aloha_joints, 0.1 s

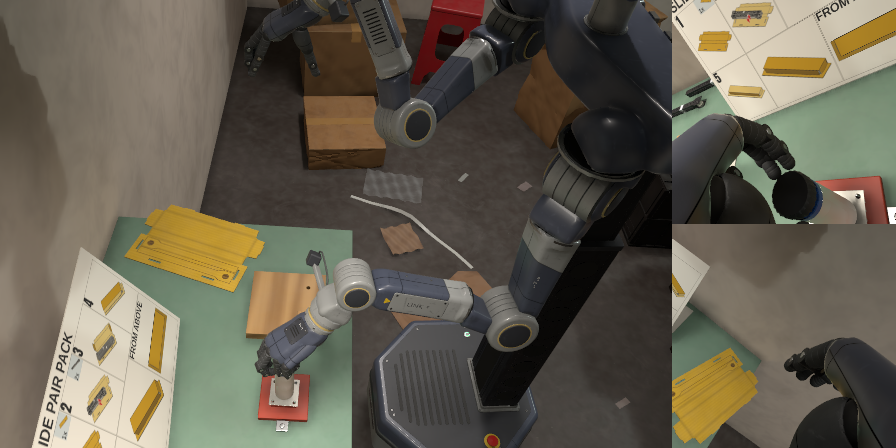R joints -34 75 27 91 -41 -115 -17, 541 -116 519, 0 0 -100, 100 0 0, 96, tips 15 -12 123, 21 106 124, 4 106 125, -13 107 122, -28 104 102. L joints 39 19 -38 90 -1 -70 23, 537 289 159, 0 -1 -100, -93 -36 0, 45, tips 15 -17 124, 24 -77 125, 6 -76 125, -10 -41 65, -21 -40 59. Torso joints 739. Base. Camera 546 842 1173, -9 -66 -75, -100 6 7
[0.676, 0.338, -0.668, 1.567, -0.024, -1.227, 0.406, 0.47, 0.015, -0.017, 0.124, 0.024, -0.077, 0.125, 0.006, -0.076, 0.125, -0.010, -0.041, 0.065, -0.021, -0.040, 0.059, -0.593, 1.306, 0.474, 1.591, -0.716, -2.014, -0.293, 1.00, 0.015, -0.012, 0.123, 0.021, 0.106, 0.124, 0.004, 0.106, 0.125, -0.013, 0.107, 0.122, -0.028, 0.104, 0.102, 0.739, 0.000, 0.000, 0.000]

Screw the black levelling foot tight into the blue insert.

[0.494, 0.395, -0.634, 1.494, -0.279, -1.419, 0.928, 0.47, 0.015, -0.017, 0.124, 0.024, -0.076, 0.125, 0.006, -0.077, 0.125, -0.010, -0.041, 0.066, -0.021, -0.040, 0.058, -0.593, 1.305, 0.475, 1.590, -0.715, -2.013, -0.292, 1.00, 0.015, -0.012, 0.123, 0.021, 0.106, 0.124, 0.004, 0.106, 0.125, -0.013, 0.107, 0.122, -0.028, 0.104, 0.102, 0.739, 0.000, 0.000, 0.000]
